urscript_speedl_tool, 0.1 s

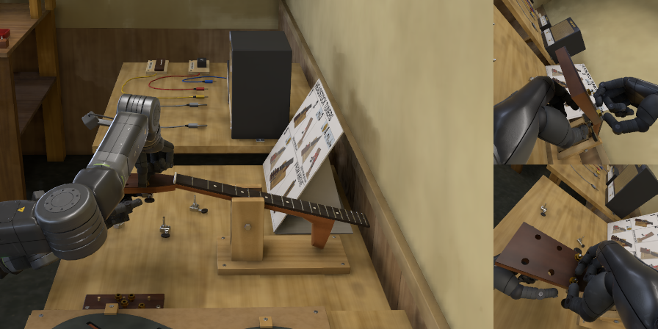R -200 670 1467, 0 100 -1, 10 1 99, 7, tips 18 32 106, 18 63 108, 6 44 74, -10 40 66, -21 39 59. L -222 704 1468, 96 -27 -1, -1 0 -100, 16, tips 15 -25 124, 15 -69 125, 7 -44 68, -10 -42 61, -22 -39 56. Base. Camera 865, 1 39 92, 100 -2 0

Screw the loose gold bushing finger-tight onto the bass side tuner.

speedl(in_tool([-0.002, 0.004, 0.007, 0.01, -0.03, -2.11]), a=5) # right
rq_move(237) # right
set_thumb([0.000, 0.000, 0.000]) # right
set_index([0.000, 0.000, 0.000]) # right
set_middle([0.000, 0.000, 0.000]) # right
set_ring([0.000, 0.000, 0.000]) # right
set_little([0.000, 0.000, 0.000]) # right
speedl(in_tool([-0.055, -0.034, -0.032, -0.46, -0.48, -0.09]), a=5) # left
rq_move(212) # left
set_thumb([0.000, 0.000, 0.000]) # left
set_index([0.000, 0.000, 0.000]) # left
set_middle([0.000, 0.006, 0.011]) # left
set_ring([0.000, 0.000, 0.000]) # left
set_little([-0.002, -0.002, 0.013]) # left
set_base([0.000, 0.000, 0.00])
